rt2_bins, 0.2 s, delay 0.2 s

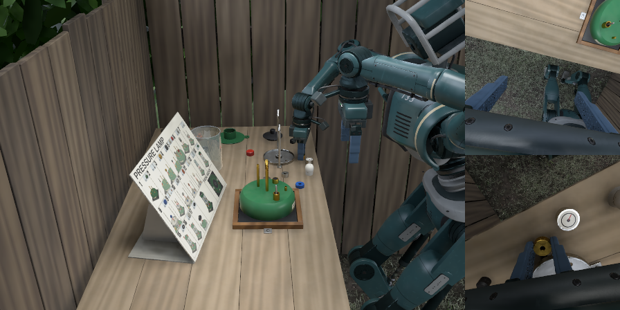R 373 -312 14, 0 0 -100, 24 97 0, 27. L 314 273 332, 0 0 -100, 0 -100 0, 110. Base. Camera 536 1389 881, 5 -89 -45, -100 -3 -4

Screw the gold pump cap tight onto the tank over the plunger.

0 128 128 140 128 128 128 219 128 128 128 128 128 128 0 128 128 128
